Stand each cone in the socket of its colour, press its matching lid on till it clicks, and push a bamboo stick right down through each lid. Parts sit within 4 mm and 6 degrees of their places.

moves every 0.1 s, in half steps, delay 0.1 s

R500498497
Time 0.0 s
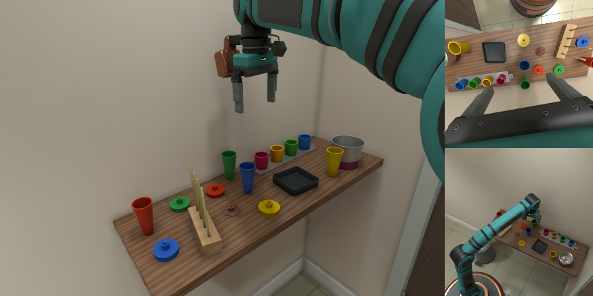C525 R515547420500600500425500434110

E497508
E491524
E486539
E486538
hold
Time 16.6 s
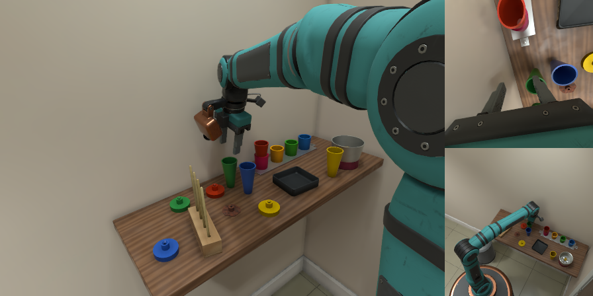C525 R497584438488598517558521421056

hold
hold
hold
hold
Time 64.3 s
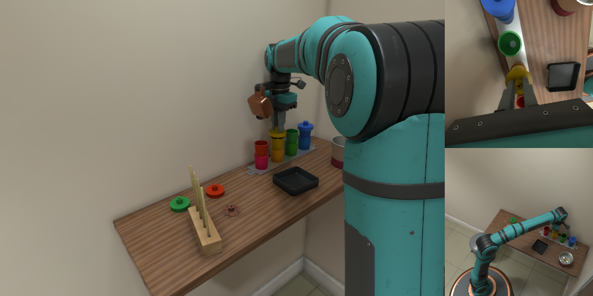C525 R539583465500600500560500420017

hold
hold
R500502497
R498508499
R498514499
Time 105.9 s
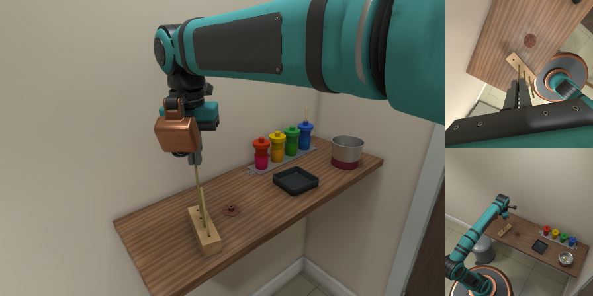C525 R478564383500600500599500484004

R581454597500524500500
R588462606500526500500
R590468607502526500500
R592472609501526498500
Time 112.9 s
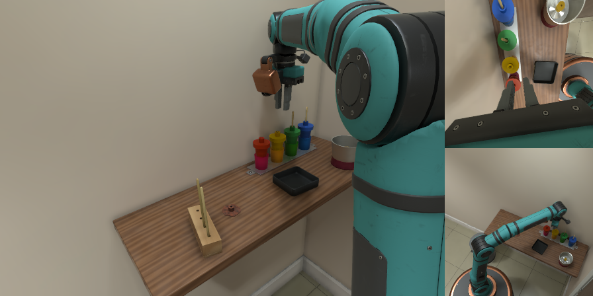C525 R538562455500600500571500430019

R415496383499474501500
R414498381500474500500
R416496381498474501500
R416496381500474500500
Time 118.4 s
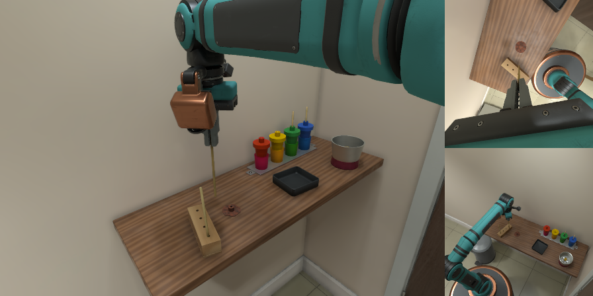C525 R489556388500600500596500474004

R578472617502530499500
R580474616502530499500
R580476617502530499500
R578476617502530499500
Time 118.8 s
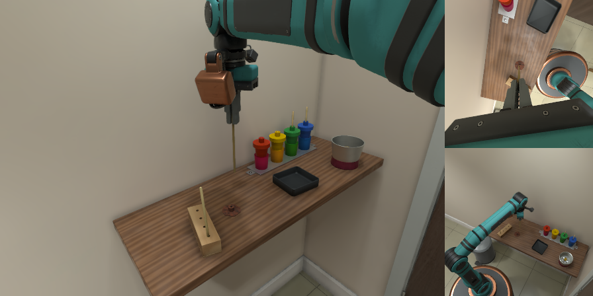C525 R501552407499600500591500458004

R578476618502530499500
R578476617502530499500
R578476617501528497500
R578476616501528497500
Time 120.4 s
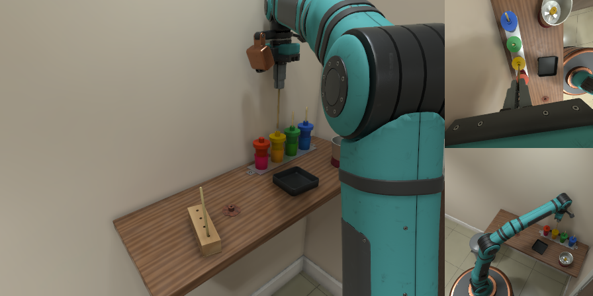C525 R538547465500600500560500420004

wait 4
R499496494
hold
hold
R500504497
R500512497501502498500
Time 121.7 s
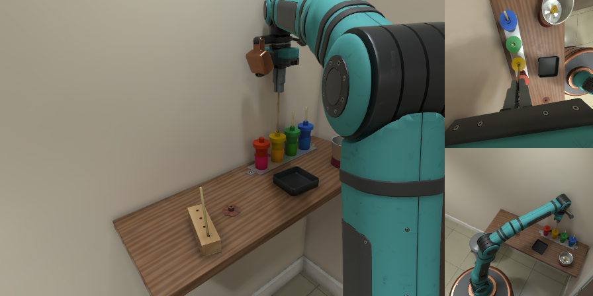C525 R538550465501600500559500419004

R500578497
R500592497
R500596497
R500592497
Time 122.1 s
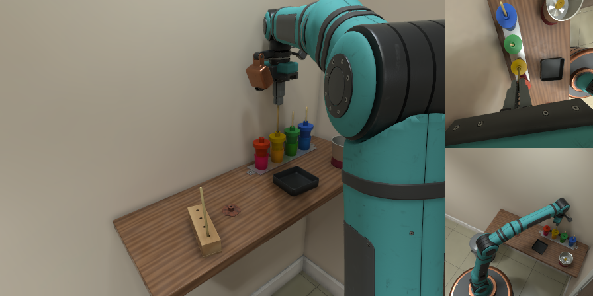C525 R538564465501600501559500419004

R500578497
R500560497
R500542497
R501528496
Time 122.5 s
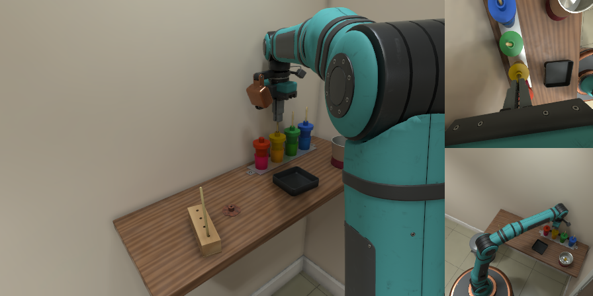C525 R538575465501600501559500419004

R500518497
hold
hold
R501508498500500500512
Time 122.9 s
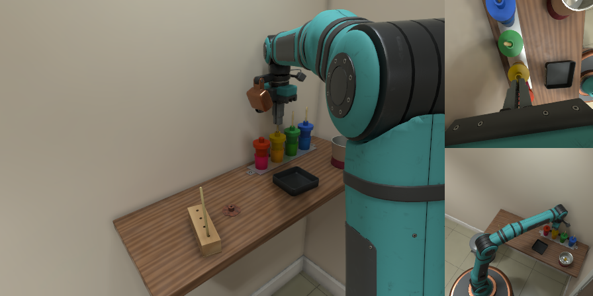C525 R538576464501600501559500419004

R501498498
R500490497
R499482494
hold
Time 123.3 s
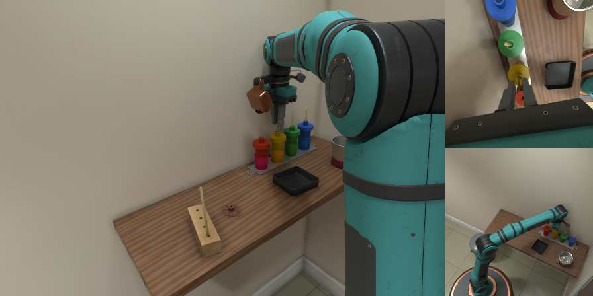C525 R538577465501600501559500419016

hold
hold
hold
hold
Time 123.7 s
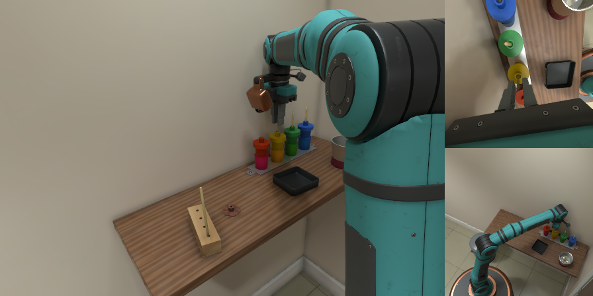C525 R538576465501600501559500419016

hold
R500478497499500502500
R498460496
R495438489
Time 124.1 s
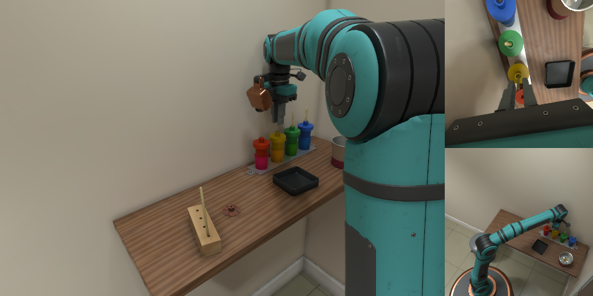C525 R538575465501600501559500419016

R487428473499500502503
R470434446
R451448415
R437466390
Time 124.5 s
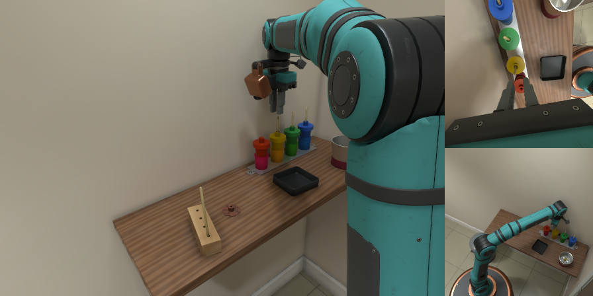C525 R535565460500600500559500419019

R433478379
R431488375
R429492374
R429496374
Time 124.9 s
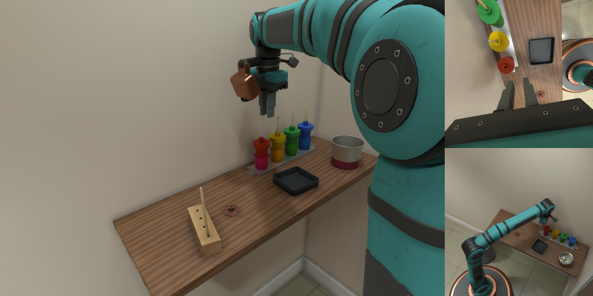C525 R523562438500600500559500419019

R429496374
R429496374
R429496374
R429496374
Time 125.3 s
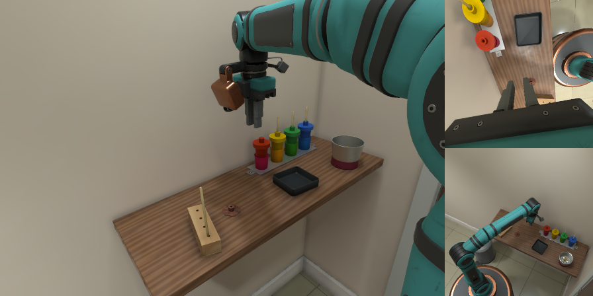C525 R512561420500600500559500419019

R429498374
R429498374
R429498374
R429498374
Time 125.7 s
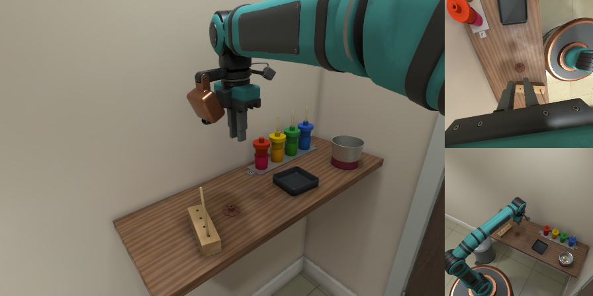C525 R499561397500600501559500419019

R428500375
R429506376
R433512382
R443518399
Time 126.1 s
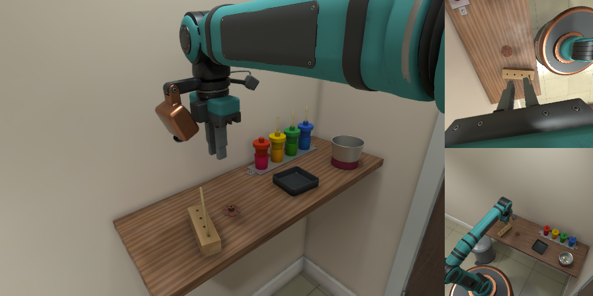C525 R487562377501600501559500419019

R456522421
R472524450
R484520471
R492514487
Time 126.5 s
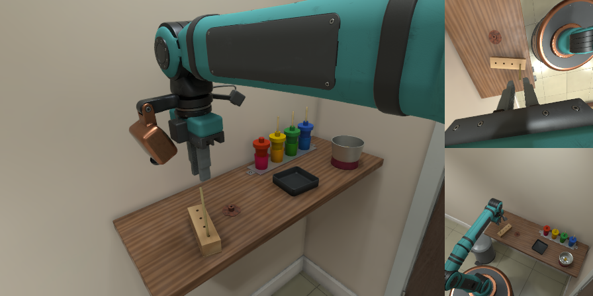C525 R482566367500600501559500419019

hold
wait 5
R503498500
hold
hold
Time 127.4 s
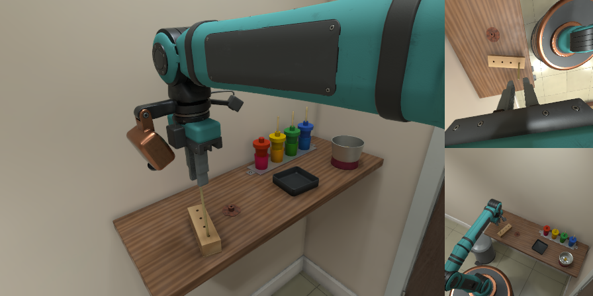C525 R481567366500600500559500419019

hold
R503508500
R503518500
R504536498
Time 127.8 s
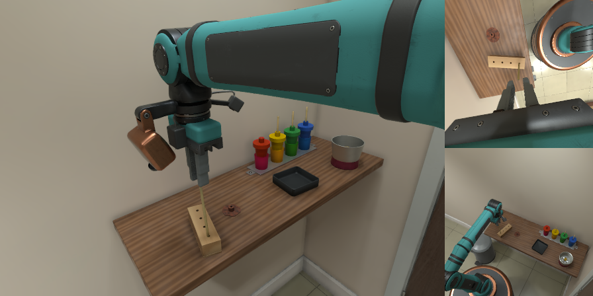C525 R481568366500600500559500419019

R502546497
R504544495
R502534497
R502520497
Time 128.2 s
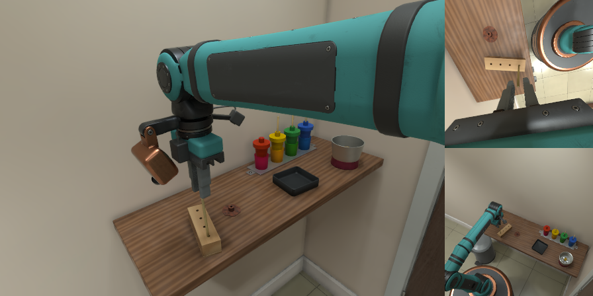C525 R481575366500600500559500419019

hold
hold
R501500498
R501500498500498500481
hold
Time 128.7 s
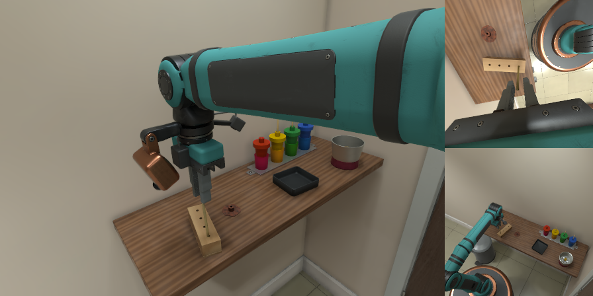C525 R481577366500600500559500419019

R501498498
hold
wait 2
R501480498
R501460498
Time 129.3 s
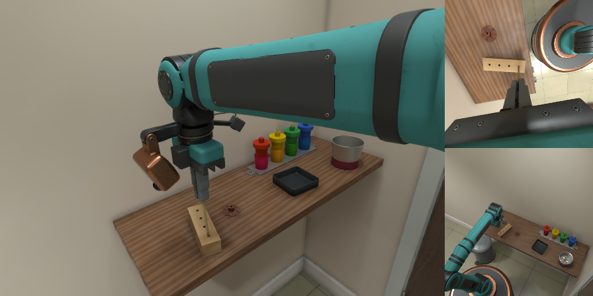C525 R481577365500600500560500420004

R502430501
R505408506
R516408532
R532420561
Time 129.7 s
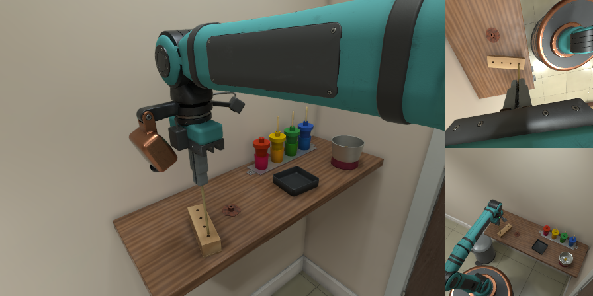C525 R482566366500600500560500420004

R546438592
R555450611
R559460622
R562466624
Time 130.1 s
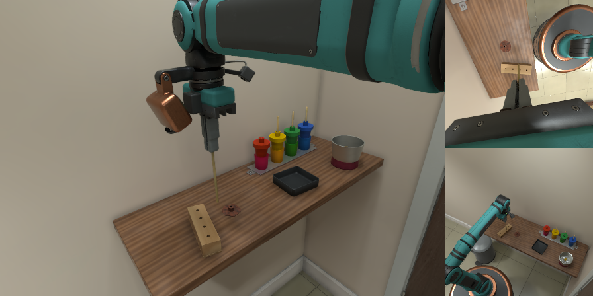C525 R489556381499600499560500420004

R563470627
R564472628
R564472628
R563474627
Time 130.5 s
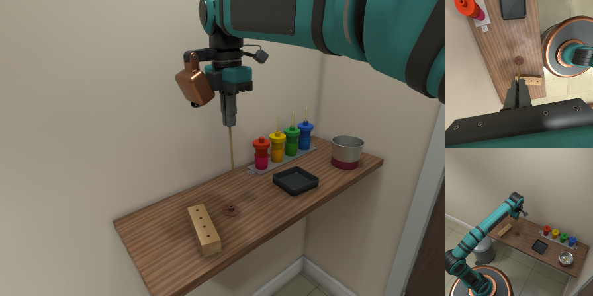C525 R499551402499600499560500420004

R563474627
R563474627
R563476627
R563478627
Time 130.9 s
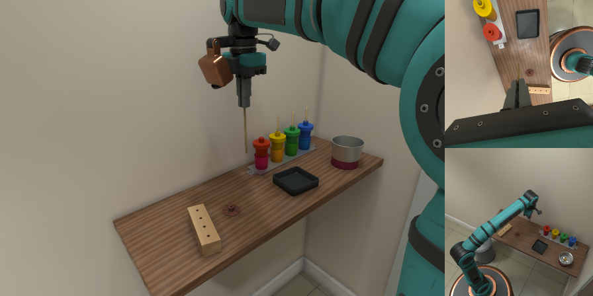C525 R509547423500600499560500420004

R561482626
R559488621
R549496604
R539506582
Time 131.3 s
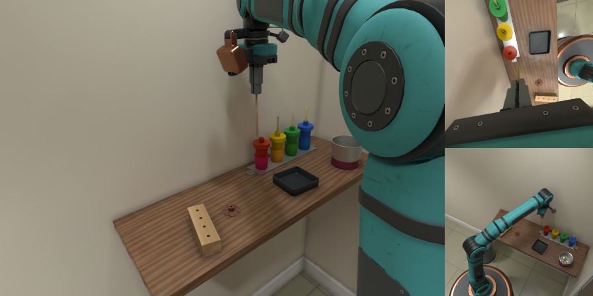C525 R519544444500600499560500420004

R526512552
R515514526
R506510509
hold
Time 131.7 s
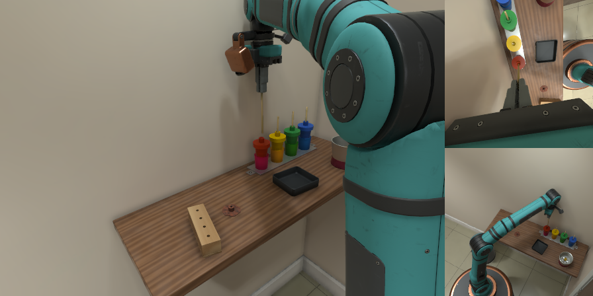C525 R523546454500600500560500420004

hold
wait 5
R499504494498500503500
R498512493496502505500
R498522496496502505500
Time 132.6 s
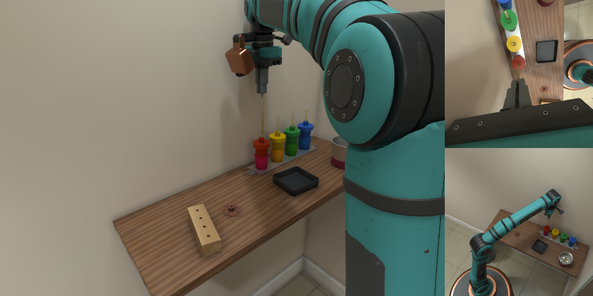C525 R523547454499600499560500420004

R498530496
R500546497
R501562496
R500578497
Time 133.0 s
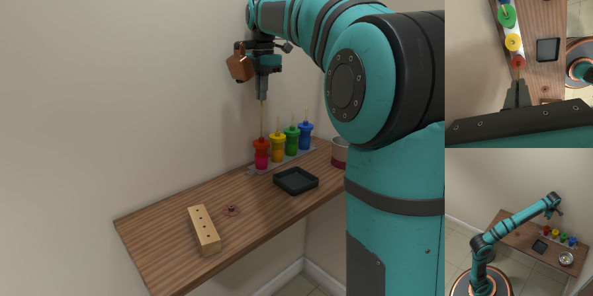C525 R523553453498600498559500419004

R500592497
R500594497
R500590497
R500576497
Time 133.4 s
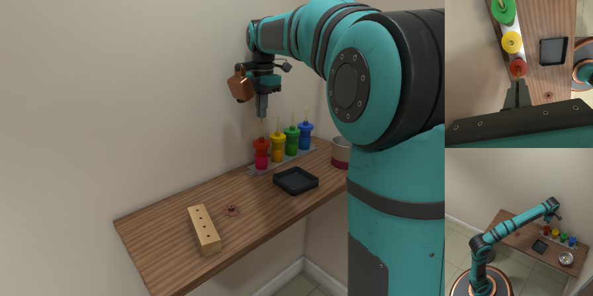C525 R523568454498600498559500419004

R500560497
R500540497
R500526497
hold
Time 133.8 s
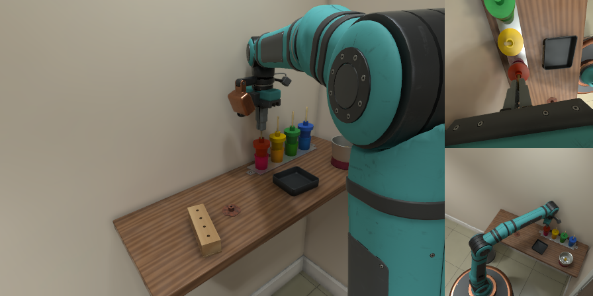C525 R523576453498600498559500419004

hold
hold
R500508497499500502512
R500498497
R500496497
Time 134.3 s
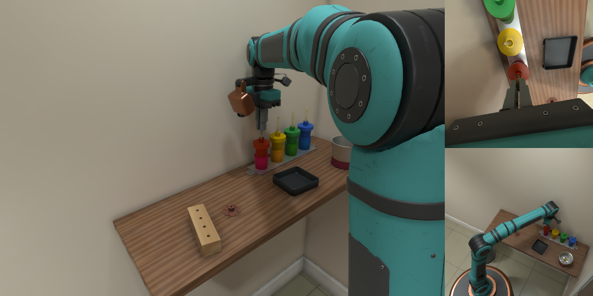C525 R523578454497600498559500419016

hold
hold
hold
hold
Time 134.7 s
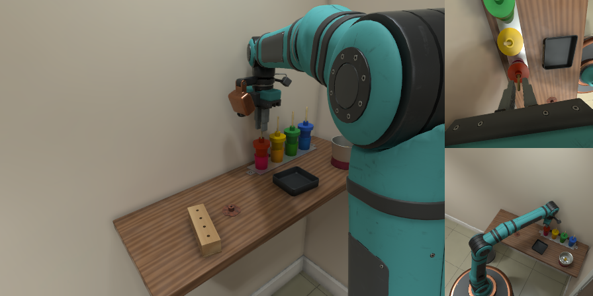C525 R523576453497600498559500419016

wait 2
R501480498502500497500
R503462500505500494500
R508432496
R519412491502500497520
